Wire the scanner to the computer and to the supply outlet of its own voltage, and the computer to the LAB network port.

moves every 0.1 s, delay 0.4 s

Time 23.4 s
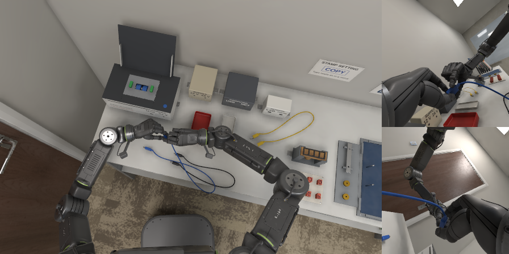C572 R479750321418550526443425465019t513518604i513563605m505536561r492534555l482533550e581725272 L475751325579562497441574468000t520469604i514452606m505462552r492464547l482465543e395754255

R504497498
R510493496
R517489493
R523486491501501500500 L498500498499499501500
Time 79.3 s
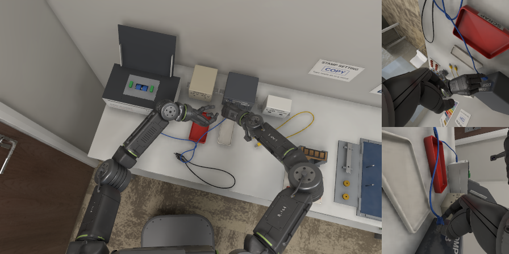C572 R541779363509575566402495519005t513526604i514550606m506537552r492536547l482535543e585705274 L523747348578521558456453576010t513477604i513445606m505464562r492466555l482467550e434732282

R500500499
R499500496501501500500
R499500495502503501500
R500499496502505503500
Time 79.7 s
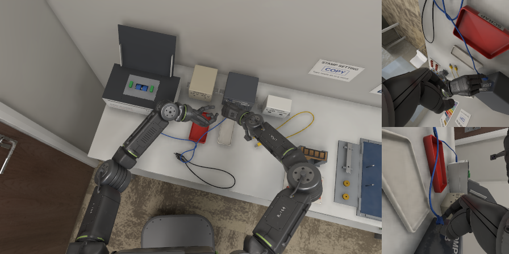C572 R541779364509575566402495519005t515526604i515549606m506537552r492536547l482535543e584706275 L522747348578521558456453576010t513477604i513445606m505464562r492466555l482467550e434732282

R500497499
R501497501501503501500
R500498503
R500499505
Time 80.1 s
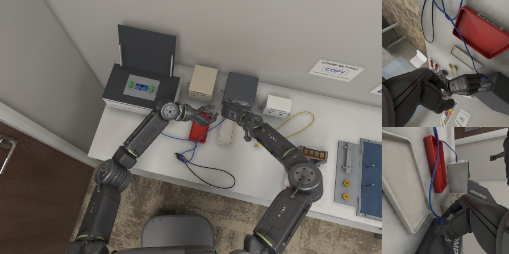C572 R541779363509574566402495520005t513526604i514549606m506537552r492536547l482535543e585706274 L522748348578521558456453576010t513477604i513445606m505464562r492466555l482467550e434732282

R501500505500500500500
hold
hold
hold
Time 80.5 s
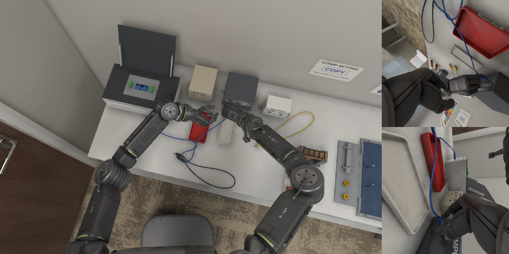C572 R542779363511574567403492524005t513526604i514549606m506537552r492536547l482535543e586707273 L522747348578521558456453576010t513477604i513445606m505464562r492466555l482467550e434732282

R501500504t502524490i504474487
R501500505t502525490i504473487
R502499506
R503499507
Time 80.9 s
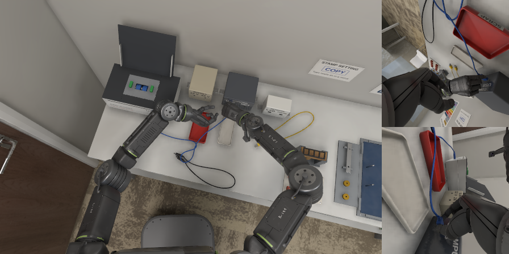C572 R542779364510574567403492524005t514526604i515549606m506537552r492536547l482535543e586707273 L522747348578521558456453576010t513477604i513445606m505464562r492466555l482467550e434732282

R504498507t500526489
R503498507
R503498506
hold
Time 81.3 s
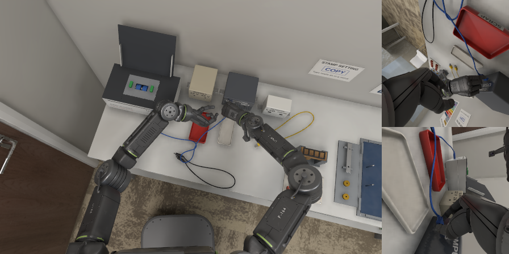C572 R542779364510574567403492523005t516526604i514549606m506537552r492536547l482535543e585707274 L522747348578521558456453576010t513477604i513445606m505464562r492466555l482467550e434732282

R502503506
R502506506
Rt499525490i505473486
hold
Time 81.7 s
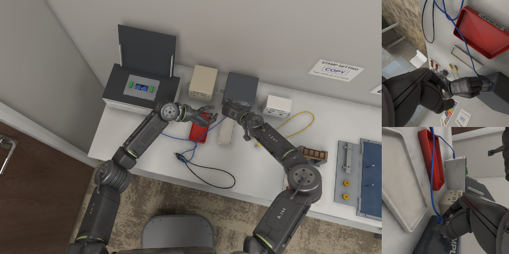C572 R542778365510574567403492523005t516526604i514549606m506537552r492536547l482535543e585707274 L522747348578521558456453576010t513477604i513445606m505464562r492466555l482467550e435732282

R503500507
R503497506
R503496506
R504498505
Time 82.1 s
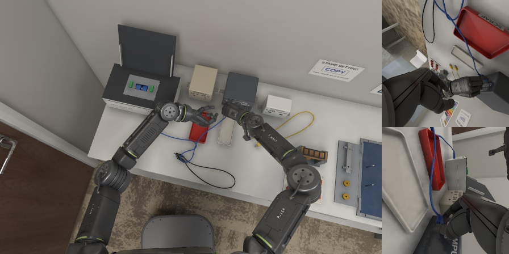C572 R542779365510574567403492523005t516526604i514549606m506537552r492536547l482535543e585708274 L522747348578521558456453576010t513477604i513445606m505464562r492466555l482467550e435732282

R504501505
R504504505t500525490
R503504506
hold
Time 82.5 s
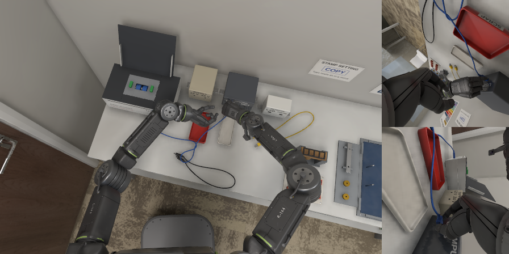C572 R542778365510574567403492523005t516526604i514549606m506537552r492536547l482535543e585707274 L522747348578521558456453576010t513477604i513445606m505464562r492466555l482467550e435732282

R503500506
R503498506
R503499506
hold
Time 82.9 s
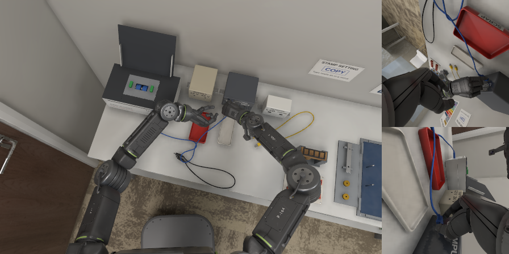C572 R542779365510574567403492523005t516526604i514549606m506537552r492536547l482535543e584708275 L522747348578521558456453576010t513477604i513445606m505464562r492466555l482467550e435732282

hold
hold
hold
R504500506
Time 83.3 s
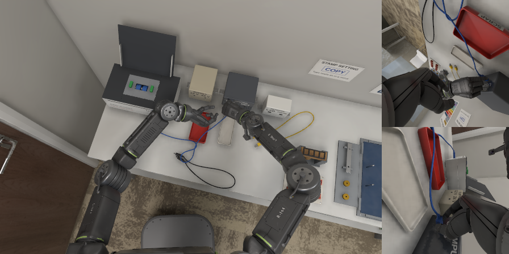C572 R542778365510574566403492523005t517526604i514549606m506537552r492536547l482535543e584707275 L522747348578521558456453576010t513477604i513445606m505464562r492466555l482467550e435732282

R504499506
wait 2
R504502506
R503505506
R503505506
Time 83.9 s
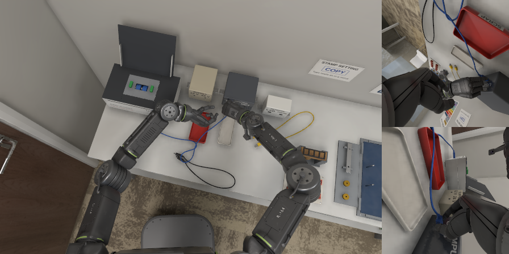C572 R542778366510574566403492523005t517526604i514549606m506537552r492536547l482535543e584707275 L522747348578521558456453576010t513477604i513445606m505464562r492466555l482467550e435732282

hold
R504500506
R504498506
R504497506
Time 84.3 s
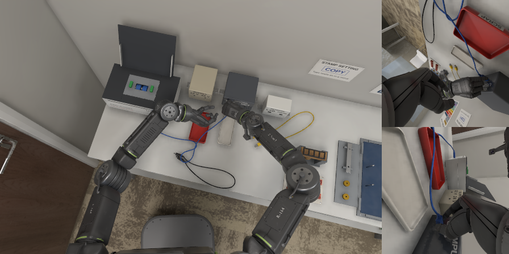C572 R542779366510574567403492523005t517526604i514549606m506537552r492536547l482535543e584708275 L522747348578521558456453576010t513477604i513445606m505464562r492466555l482467550e435732282

R504498506
R504501506
R504504506
hold
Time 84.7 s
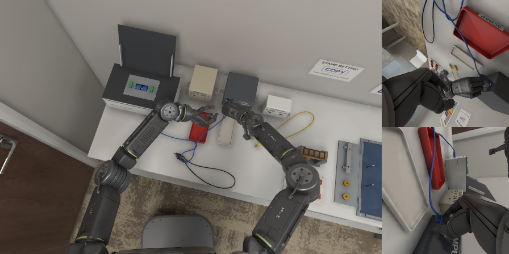C572 R542779366510574567403492523005t517526604i514549606m506537552r492536547l482535543e584708275 L522747348578521558456453576010t513477604i513445606m505464562r492466555l482467550e435732282

hold
R504501506
R503499506
R503500506
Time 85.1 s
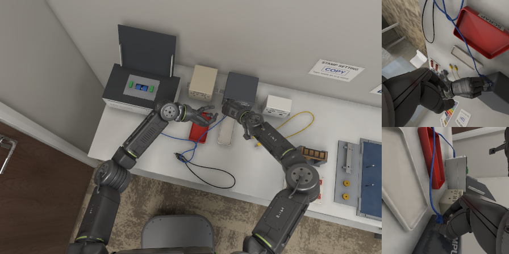C572 R542779366510574567403492523005t517526604i514549606m506537552r492536547l482535543e584708275 L522747348578521558456453576010t513477604i513445606m505464562r492466555l482467550e435732282

R504500506
hold
R504501506
hold
hold
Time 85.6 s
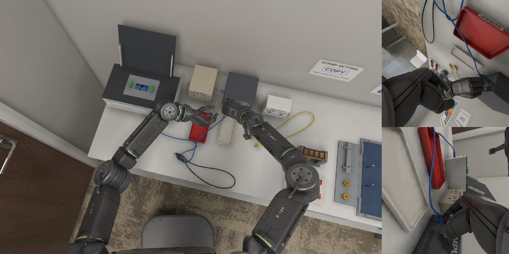C572 R542779366510574566403492523005t517526604i514549606m506537552r492536547l482535543e584708275 L522747348578521558456453576010t513477604i513445606m505464562r492466555l482467550e435732282

R504499505
R505498505
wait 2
R504502506
R504504506
R504504506
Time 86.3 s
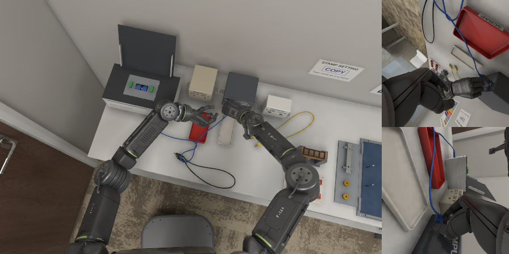C572 R542779366510574566403492523005t517526604i514549606m506537552r492536547l482535543e584708275 L522747348578521558456453576010t513477604i513445606m505464562r492466555l482467550e435732282

hold
R504501506
R504498506
R505498506
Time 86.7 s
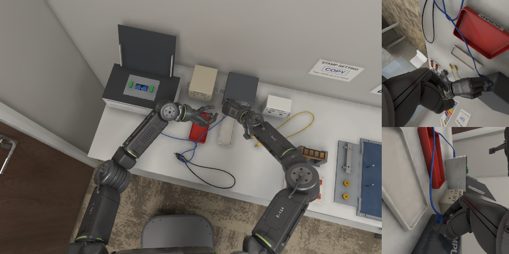C572 R542779366510574567403492523005t517526604i514549606m506537552r492536547l482535543e584708275 L522747348578521558456453576010t513477604i513445606m505464562r492466555l482467550e434732282

hold
R505501506
R505503506
hold
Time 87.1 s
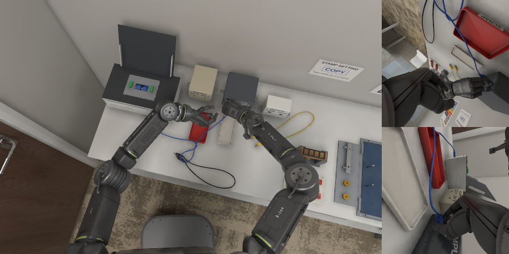C572 R542779366510574567403492523005t518526604i514549606m506537552r492536547l482535543e584708275 L522747348578521558456453576010t513477604i513445606m505464562r492466555l482467550e435732282

R504503506
R504501506
R504500506
R504500506
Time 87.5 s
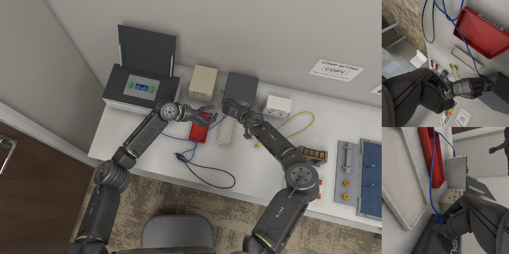C572 R542779367510574567403492523004t518526604i514550606m506537552r492536547l482535543e584708275 L522747348578521558456453576010t513477604i513445606m505464562r492466555l482467550e435732282

hold
R504501506
hold
hold
R505500505
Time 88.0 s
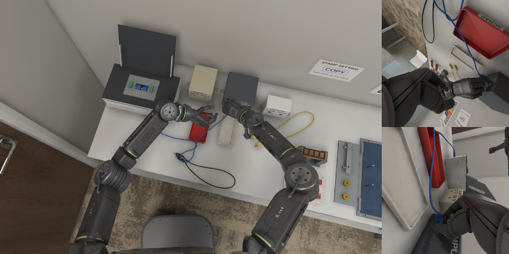C572 R542779367510574567403492523004t518526604i514549606m506537552r492536547l482535543e584708275 L522747348578521558456453576010t513477604i513445606m505464562r492466555l482467550e435732282

R505499505
hold
R505499506
R505502506
R504504506
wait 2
R504500506
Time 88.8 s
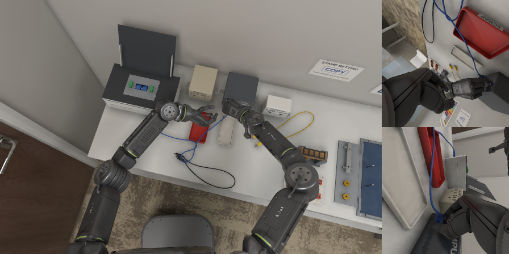C572 R543778367510574566403492523004t518527604i514550606m506537552r492536547l482535543e584708275 L522747348578521558456453576010t513477604i513445606m505464562r492466555l482467550e435732282

R505498506
R505498505
hold
R505501505
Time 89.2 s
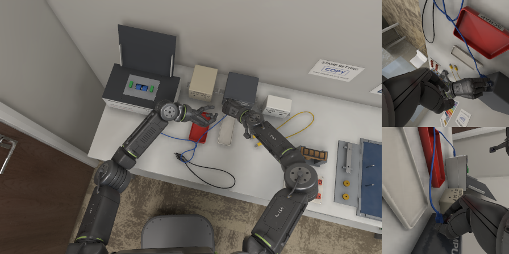C572 R542779367510574567403492523004t518527604i514550606m506537552r492536547l482535543e583709275 L522747348578521558456453576010t513477604i513445606m505464562r492466555l482467550e435732282

R505503505
hold
hold
R504501506
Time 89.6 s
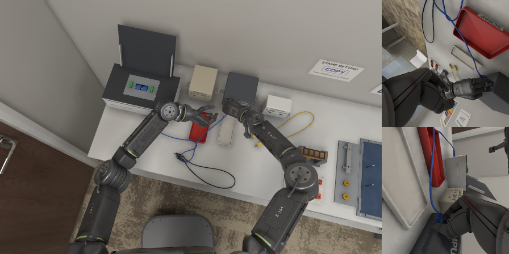C572 R543779367510574566403492523004t518527604i514550606m506537552r492536547l482535543e583708275 L522747348578521558456453576010t513477604i513445606m505464562r492466555l482467550e435732282

R504500506
hold
hold
R505501506
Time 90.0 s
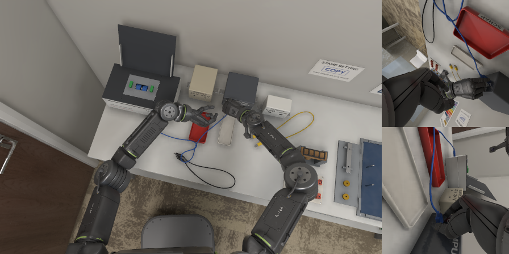C572 R543779367510574567403492523004t518527604i514550606m506537552r492536547l482535543e583709275 L522747348578521558456453576010t513477604i513445606m505464562r492466555l482467550e434732282

hold
hold
hold
R505501505
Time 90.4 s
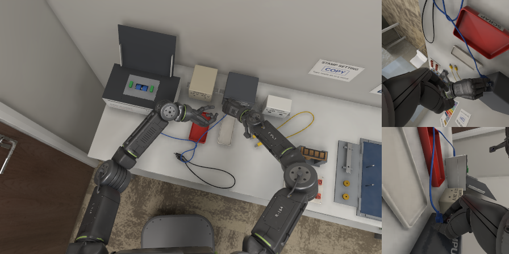C572 R543779368510574567403492523004t518527604i514550606m506537552r492536547l482535543e583708276 L522747348578521558456453576010t513477604i513445606m505464562r492466555l482467550e435732282

R506501505
hold
R506500505
hold
R505501506
hold
R505502506
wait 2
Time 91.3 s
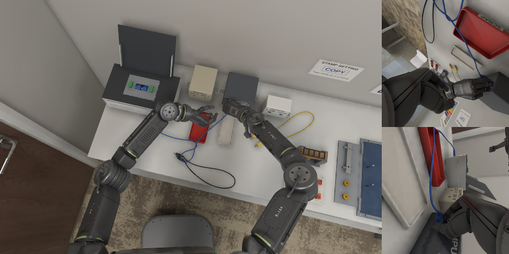C572 R543779368510574567403492523004t518528604i514551606m506537552r492536547l482535543e583708276 L522747348578521558456453576010t513477604i513445606m505464562r492466555l482467550e434732282

R505501506
hold
hold
R503501501
R501500497
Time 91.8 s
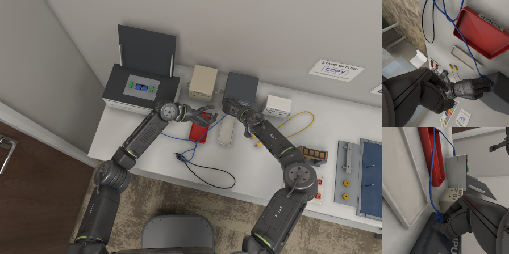C572 R543779368510574567403492523004t518528604i514550606m506537552r492536547l482535543e583709276 L522747348578521558456453576010t513477604i513445606m505464562r492466555l482467550e435732282

R501501496
R501500496
hold
Rt500518493i504478490
Rt500506498i501492498
Rt501500500i500501500
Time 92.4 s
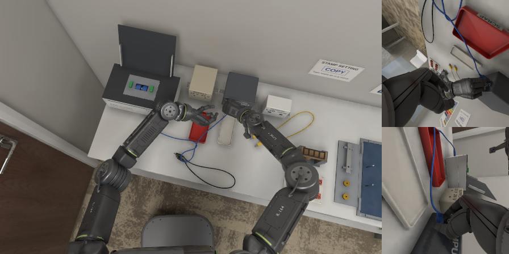C572 R543779367510574567403492524004t516527604i513551606m506537552r492536547l482535543e584708275 L522748348578521558456453576010t513477604i513445606m505464562r492466555l482467550e434732282

Rt501499500
Rt500498500i500501499
Rt500497500i500500499
Rt500494500i500505499m500500502r500499501l500500501
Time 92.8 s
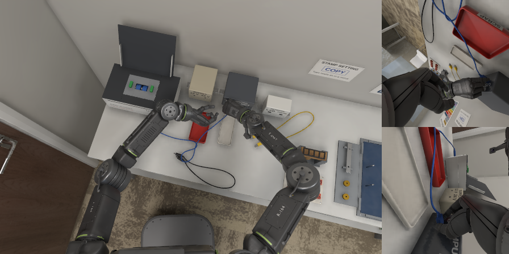C572 R543779367510574567403492524005t516527604i513552606m506537552r492536547l482535543e584708275 L522747348578521558456453576010t513477604i513445606m505464562r492466555l482467550e434732282

Rt498495500i500505499r500499503
Rt497497500m500498506r500499506l500498504
Ri500501500m500499506r500499505l500499503
Ri500499500m499499506l501499504
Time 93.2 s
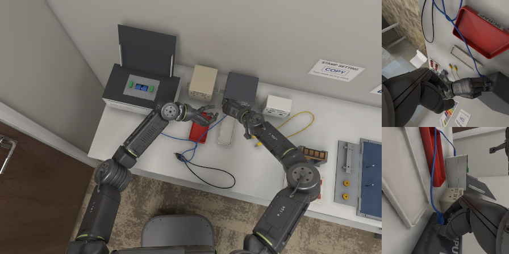C572 R543779367510574567403492524010t516524604i513556606m506537553r492535547l482535543e585708274 L523748348578521558456453576010t513477604i513445606m505464562r492466555l482467550e434732282

R499497497m499501504r500500502l501499503
R498494495t499500501m500500502
R498489491m500501501r500500502
R497486488l500500501
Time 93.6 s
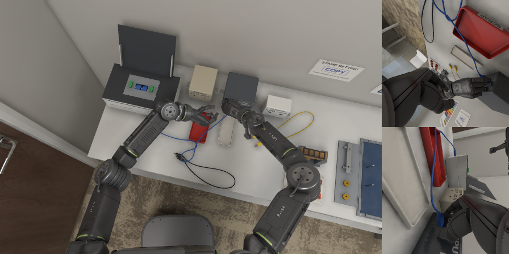C572 R543779367510574567403492524014t514521604i513559605m506536560r492534552l482534547e585708274 L522747348578521558456453576010t513477604i513445606m505464562r492466555l482467550e434732282

R497485487l500500501
R498488488m500500501r500500501l500500501
R498492492
hold
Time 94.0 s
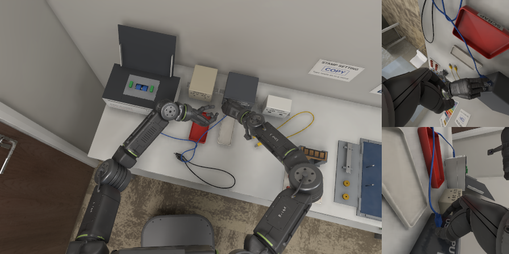C572 R543777365510574567403492524015t513520605i513559605m505536561r492534554l482533549e586706274 L522748348578521558456453576010t513477604i513445606m505464562r492466555l482467550e434732282

hold
hold
hold
hold
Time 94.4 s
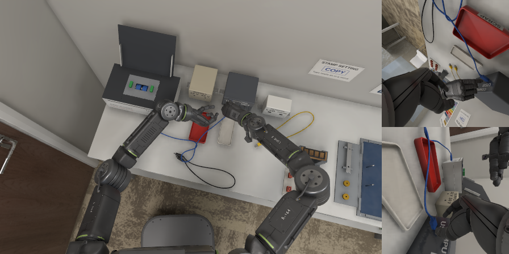C572 R542773362511573567403492524014t513521605i513559605m505536562r492534555l482533550e588702271 L522747348578521558456453576010t513477604i513445606m505464562r492466555l482467550e434732282

R498498499
hold
R498498499
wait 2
R498502497500499499500
R497506495499498498500
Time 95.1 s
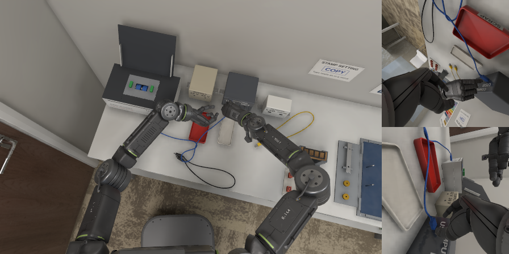C572 R542773362510574567403492524014t513521605i513559605m505536562r492534555l482533550e588702272 L522747348578521558456453576010t513477604i513445606m505464562r492466555l482467550e434732282

R496512495499497498500
R496515496499497498500
R497513499499497498500
R498509501
R498504501
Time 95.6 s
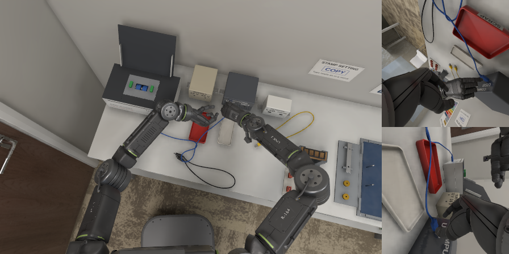C572 R542775361510574567403494522014t513521605i513559605m505536562r492534555l482533550e588702272 L522747348578521558456453576010t513477604i513445606m505464562r492466555l482467550e434732282

R499501500
hold
Rt500504499i500498500
Rt500506499i500496500
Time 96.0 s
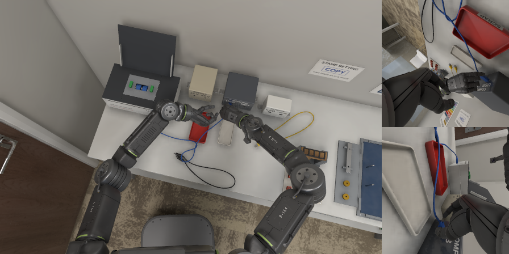C572 R541779361510575566402496519014t513521605i513559605m505536562r492534555l482533550e586705273 L522748348578521558456453576010t513477604i513445606m505464562r492466555l482467550e434732282

Rt500505500i500496500
Rt500503500i500495500
Rt500503500i500495500
Rt500504500i501495500
Ri501495500
